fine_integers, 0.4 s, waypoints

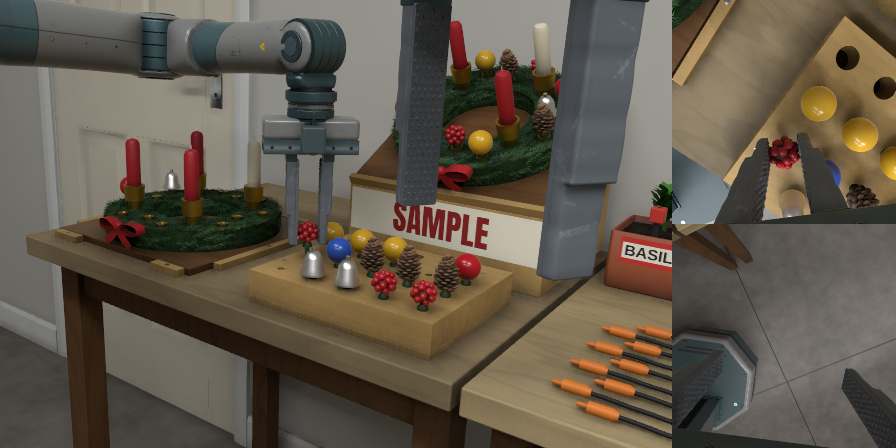R 456 -394 269, 0 0 -100, 0 -100 0, 128. L 578 190 81, 0 -1 -100, 97 -23 0, 30. Base. Camera 244 -697 358, 38 89 -26, 92 -38 4
45646,-39353,26858,-31398,1,39,12800,57818,18989,8119,24617,19420,-37,2971,0,0,0

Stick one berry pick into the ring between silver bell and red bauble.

45644,-39409,26841,-31399,0,32,12800,57187,22940,12054,24880,19101,-27,0,-3,10,-4
